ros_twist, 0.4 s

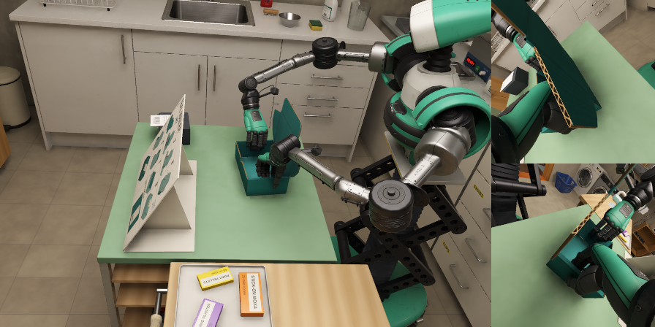R 520 -94 849, -1 0 -100, -42 91 1, 9, tips 15 35 124, 20 61 125, 3 58 125, -13 55 122, -28 56 110. L 463 102 851, 0 6 -100, -25 97 6, 33, tips 15 -27 125, 21 -74 126, 4 -75 126, -12 -70 121, -28 -70 109. Base. Camera 572 1133 1683, -1 -80 -60, -99 -5 9

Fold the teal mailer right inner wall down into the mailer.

right_twist: {linear: {x: 0.000, y: 0.000, z: 0.042}, angular: {x: 0.04, y: 0.02, z: -0.08}}
right_gripper: {position: 0.031}
right_thumb: {thumb_x: 0.000, thumb_y: -0.023, thumb_z: 0.000}
right_index: {index_x: 0.000, index_y: 0.028, index_z: 0.001}
right_middle: {middle_x: 0.002, middle_y: 0.026, middle_z: 0.001}
right_ring: {ring_x: 0.002, ring_y: 0.031, ring_z: -0.002}
right_little: {little_x: 0.001, little_y: 0.033, little_z: -0.001}
left_twist: {linear: {x: -0.003, y: 0.011, z: -0.009}, angular: {x: -0.04, y: 0.00, z: 0.00}}
left_gripper: {position: 0.028}
left_thumb: {thumb_x: 0.001, thumb_y: -0.008, thumb_z: 0.000}
left_index: {index_x: 0.000, index_y: 0.000, index_z: 0.000}
left_middle: {middle_x: 0.000, middle_y: 0.000, middle_z: 0.000}
left_ring: {ring_x: 0.000, ring_y: -0.006, ring_z: 0.000}
left_little: {little_x: 0.000, little_y: 0.014, little_z: 0.000}
cmd_vel: {linear: {x: 0.000, y: 0.000}, angular: {z: 0.000}}
